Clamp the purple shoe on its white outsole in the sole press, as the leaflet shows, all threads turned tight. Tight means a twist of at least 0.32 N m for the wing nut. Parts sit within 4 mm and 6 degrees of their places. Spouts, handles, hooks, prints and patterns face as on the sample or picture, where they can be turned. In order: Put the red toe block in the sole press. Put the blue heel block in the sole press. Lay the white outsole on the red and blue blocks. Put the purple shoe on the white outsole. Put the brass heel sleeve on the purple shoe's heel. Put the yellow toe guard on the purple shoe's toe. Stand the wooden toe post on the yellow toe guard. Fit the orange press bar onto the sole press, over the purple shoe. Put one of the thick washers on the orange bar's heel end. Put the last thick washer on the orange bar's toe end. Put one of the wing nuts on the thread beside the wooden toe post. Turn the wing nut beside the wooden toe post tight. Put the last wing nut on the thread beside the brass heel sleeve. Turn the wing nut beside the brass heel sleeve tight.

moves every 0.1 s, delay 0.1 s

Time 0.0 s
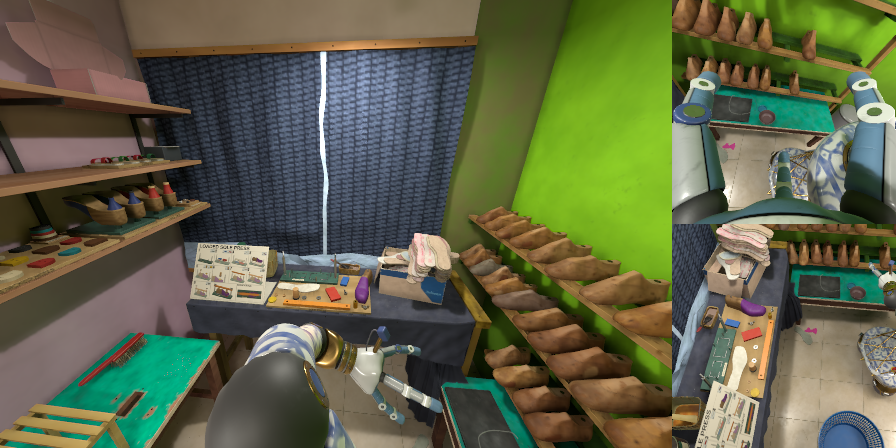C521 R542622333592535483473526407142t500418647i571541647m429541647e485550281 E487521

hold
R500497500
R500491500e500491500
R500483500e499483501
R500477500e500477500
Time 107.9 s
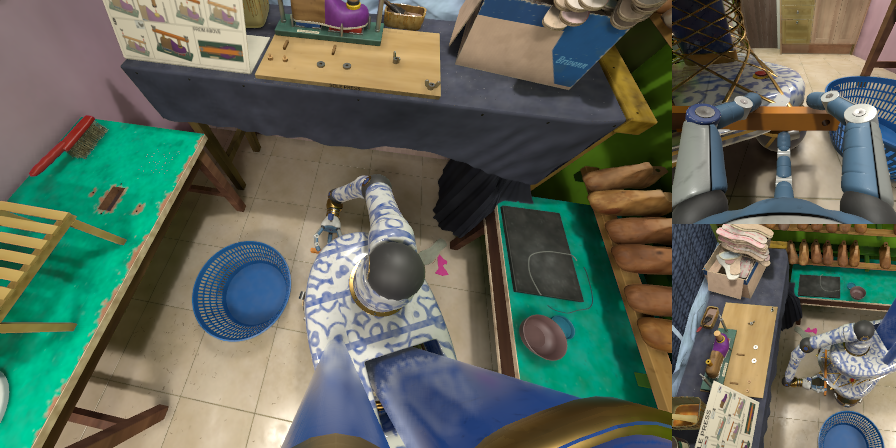C566 R490720324487507401415550514053t500466646i530517647m469517647e530650352 E485566

Ri492495500m508495500
Rt500505499m506497499
Rt500506499i493496499m510495498
Rt500507498i491496498m513493496
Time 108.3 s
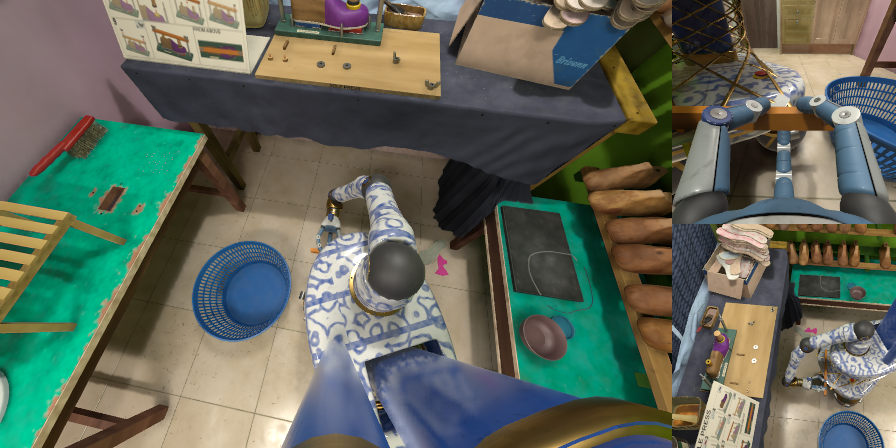C566 R490720324487507401415550514036t500474647i522512647m476514648e530649352 E485566

Rt500508498i490497498m517491494
Rt500508497i490499497m518490492
Rt500509497i490501497m519489492
Rt500509496i490503496
hold
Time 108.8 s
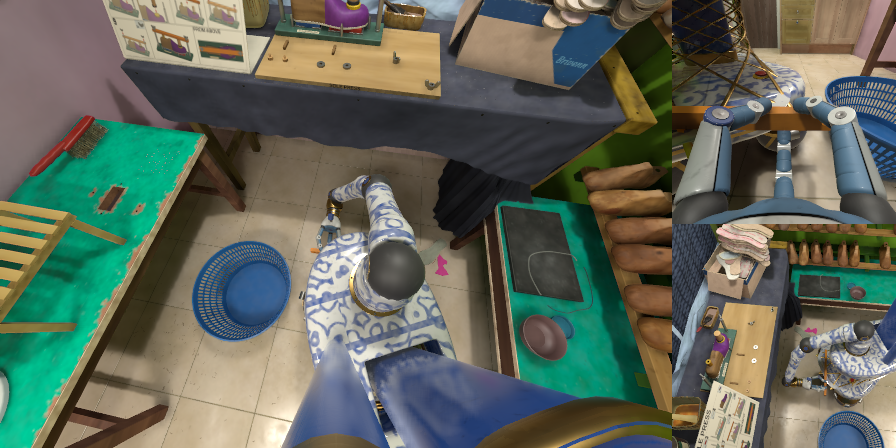C566 R490720324487507401415550514033t500475647i520509647m477513648e530649352 E485566

hold
R500498500
R500495500
R500490500
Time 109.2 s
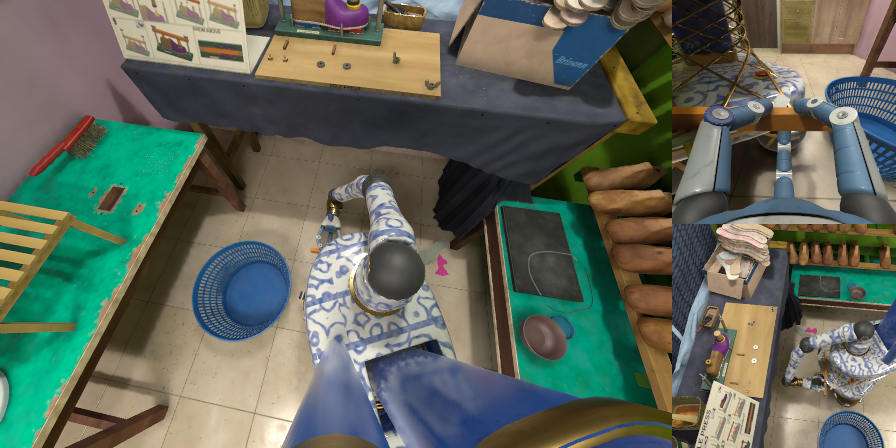C566 R490719324487507401415550514032t500477646i519510646m476514648e531649352 E485566

R500487500
R500487501
R500488500
R500492500t500492503i501503501m506495496
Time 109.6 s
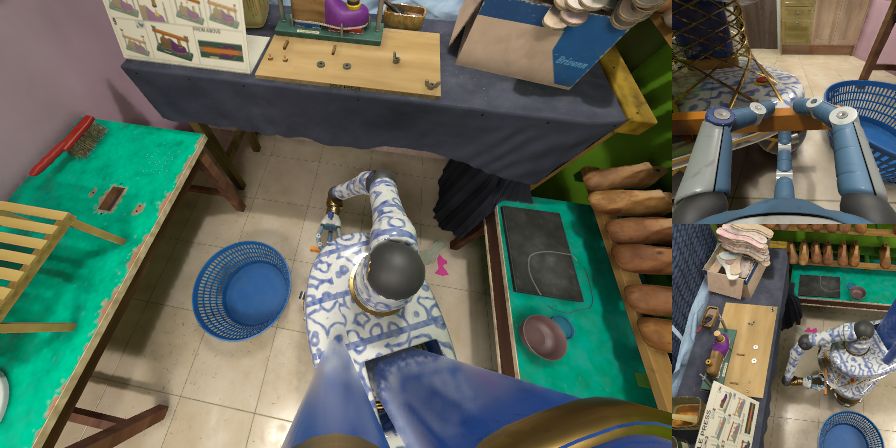C566 R490715324487507401415550515030t500480645i519509646m476515649e533645354 E485566

Rt500488504i502506502
Rt500484504i502508502
Rt500496501i501509502
Rt500504499i498508501
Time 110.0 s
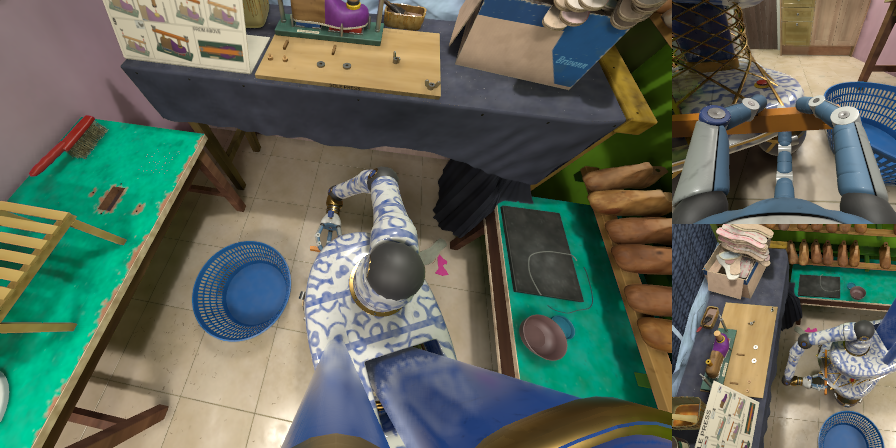C566 R490713324487507401414550515042t500467649i522513648m475516648e534644355 E485566

Rt500508498i496505499m507494497
hold
hold
hold
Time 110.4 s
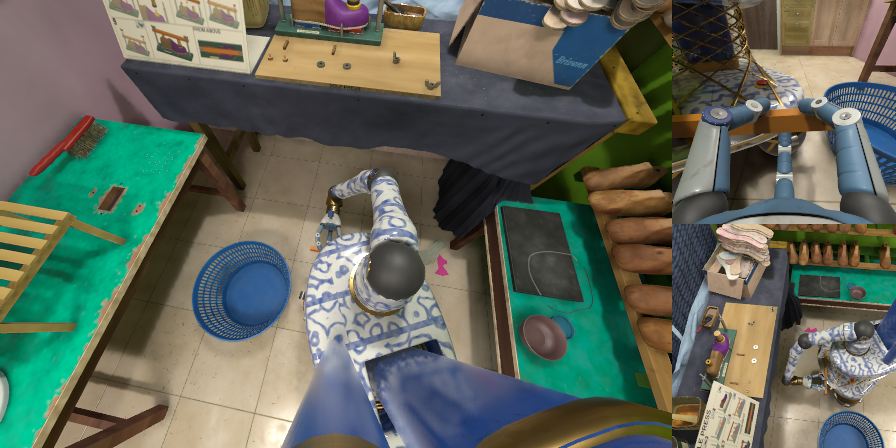C566 R490713324487507401414550515040t500474647i521515648m474516648e534644355 E485566

R500504500
R500508500
R500511500
R500511500
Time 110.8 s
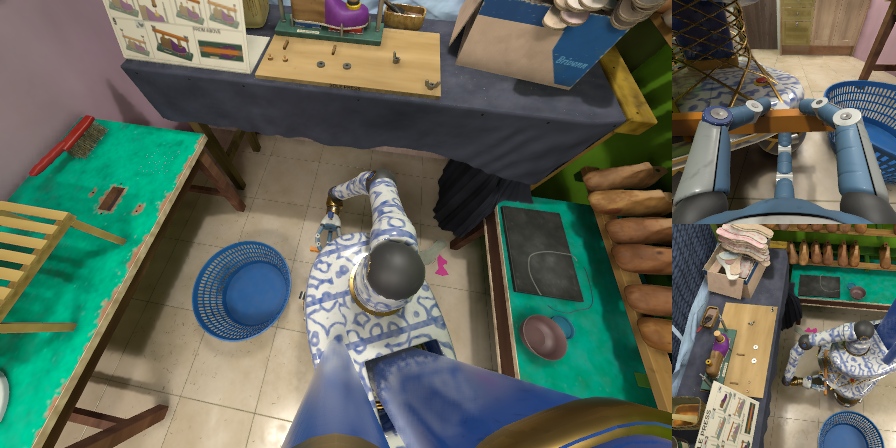C566 R490716324487507401415550515040t500474647i521516648m474516648e533645354 E485566

R500508500
R500505500
hold
R500501500
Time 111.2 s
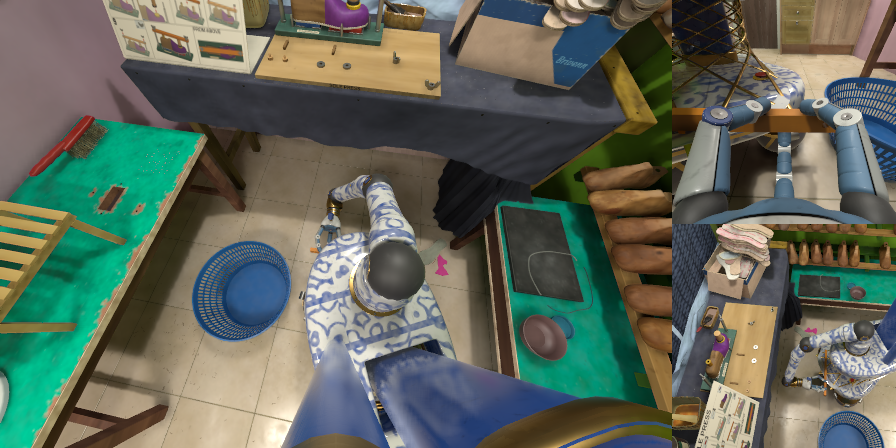C566 R490719324487507401415550514039t500474647i522517648m474515647e531649352 E485566

hold
hold
Rt500501500i498496499m505496498
Ri499499500m502499500
Rt500499500i500501500m499500500
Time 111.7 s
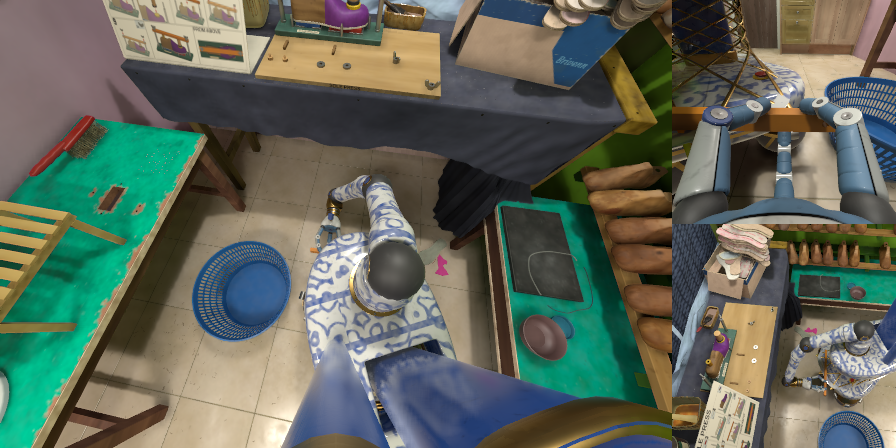C566 R490719324487507401415550515038t500475647i522515648m475515647e531649352 E485566

R500500500t500498500i501503500m499501500
Rt500497500i502503500m498501500
Rt500497500i503503500m498501500
Rt500494500i506504500m495502500
Rt500491500i509504499m493504499
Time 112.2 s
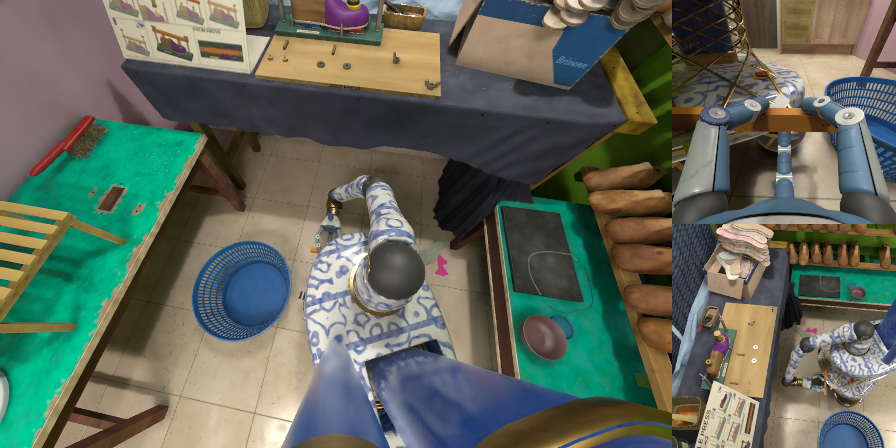C566 R490719325487507401415550514044t500472647i524517648m473516648e531649352 E485566

Ri507501499m496502499
hold
Ri501499500
Ri500499500
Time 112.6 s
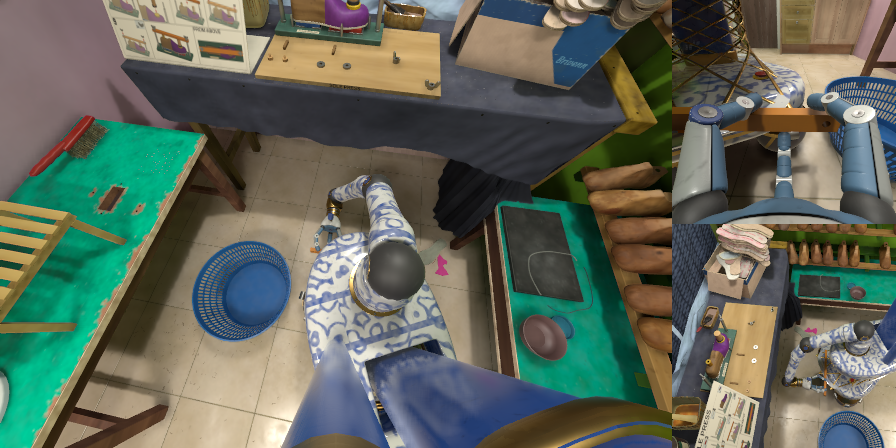C566 R490719324487507401415550514059t500463647i532519647m468519647e531649352 E485566

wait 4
R500499506502501499500
R500498512503501498500
R501497514504501498500
R501497512505500499500
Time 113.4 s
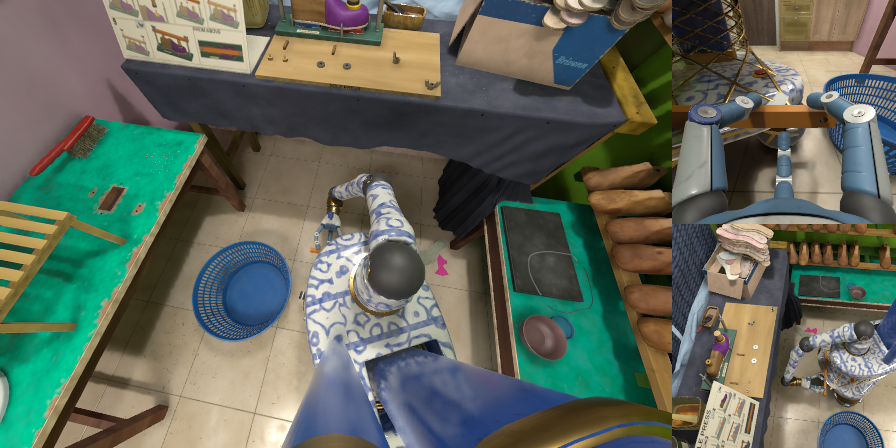C566 R490719327486509401415551516058t500463647i532519647m468519647e531648353 E485566

R502496509506500500500
R504496506506500501500
R505495503507498504500
R506494501508495506500
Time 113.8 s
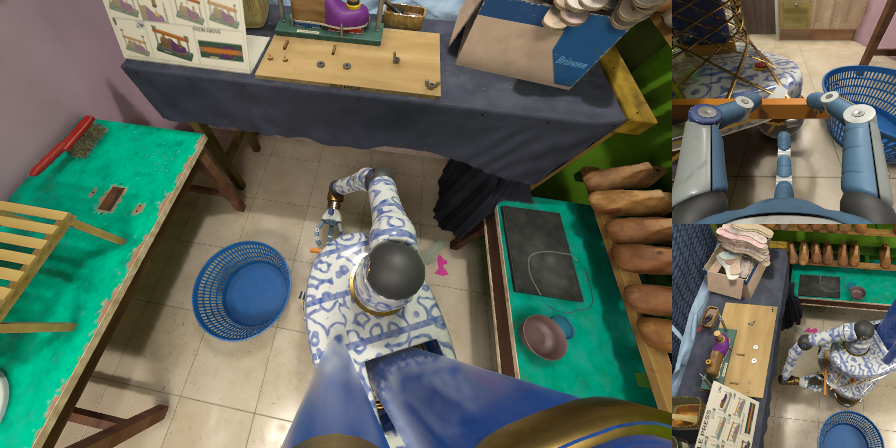C566 R491718331486517402416549521058t500463647i532519647m468519647e533643355 E485566

R507492500510490510500
R508490499511486513500
R509489498512481516500e506475507
R510489497513478518500e506473507
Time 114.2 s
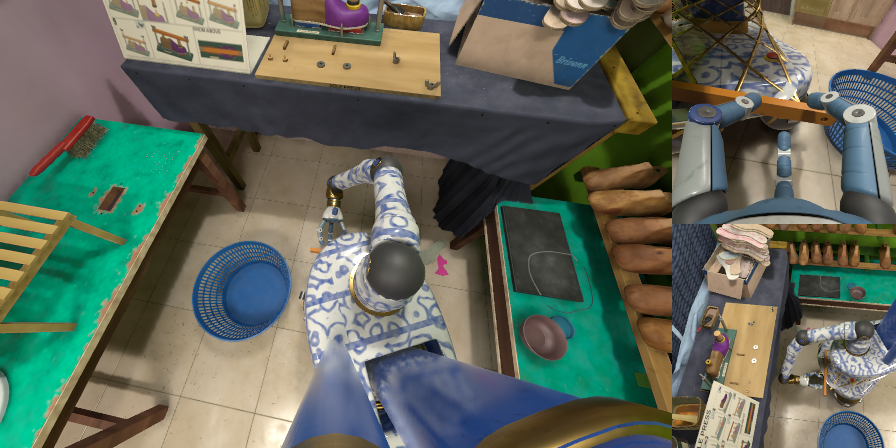C566 R494715331496529405407534514058t500463647i532519647m468519647e536634359 E485566

R511489497513476521500
R511489497513475522500
R511490496514475521500
R511491495514476521500
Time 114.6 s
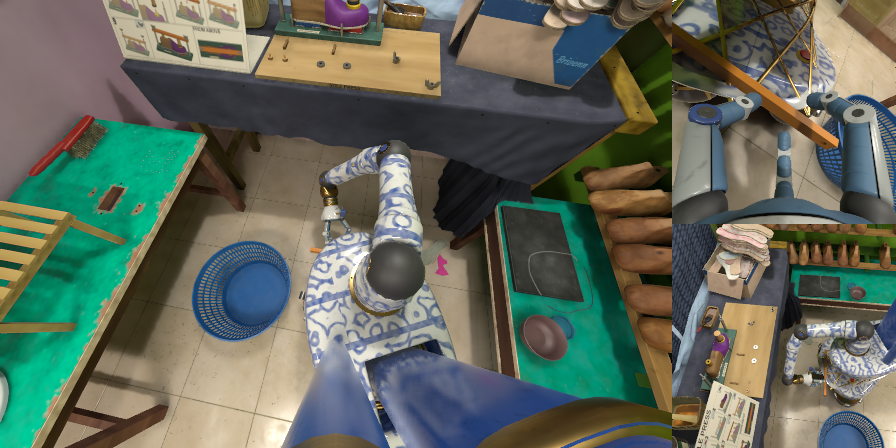C566 R499711330516548414401505485058t500463647i532519647m468519647e539621361 E485566

R511493495513477520500
R510495495512479519500
R509497494512481517500e518478496
R510498493512481517500e517479495
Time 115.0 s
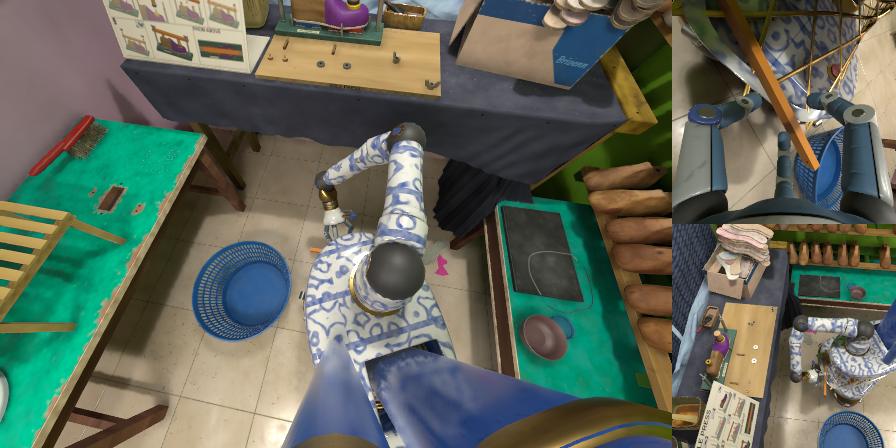C566 R504709329525570433414484451058t500463647i532519647m468519647e544607361 E485566

R510499492512481518500e516476494
R511499491512480519500e519476492
R511499490513480518500e520478491
R511500489513481518500e522482489
